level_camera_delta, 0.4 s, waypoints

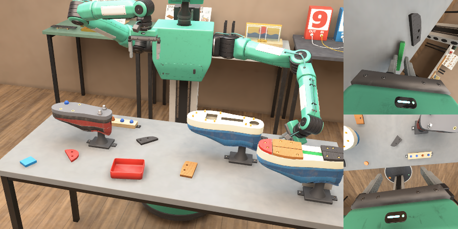R -112 513 1588, 0 100 0, -99 0 13, 110. L 540 879 1486, -29 74 61, -32 -68 66, 20. Base. Camera 907, 1 45 89, 100 -2 0

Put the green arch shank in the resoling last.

R500500499 L503493495490500495500
